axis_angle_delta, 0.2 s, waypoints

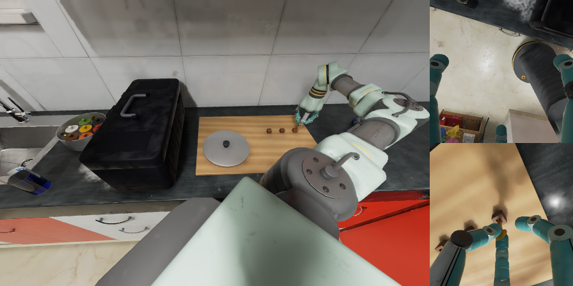R 132 -773 76, 0 0 -100, -96 28 0, 16, tips 0 -9 147, 26 15 146, -7 5 147. L 520 191 436, 0 0 -100, 0 -100 0, 142, tips 0 82 147, 71 -41 147, -71 -41 147. Base. Head -48 48. Camera 77 -62 547, 45 -50 -75, -74 -67 0

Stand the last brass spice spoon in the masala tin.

right position: 0.0 0.0 2.5; rotation: 0.34 0.71 0.62 0.1; gripper: 0.1; thumb: 0.0 0.8 -0.4; index: 0.0 0.1 0.0; middle: 0.9 -0.9 -0.7
left position: 0.0 0.0 0.1; rotation: -0.69 -0.70 -0.18 0.1
base: 0.0 0.0 0.0
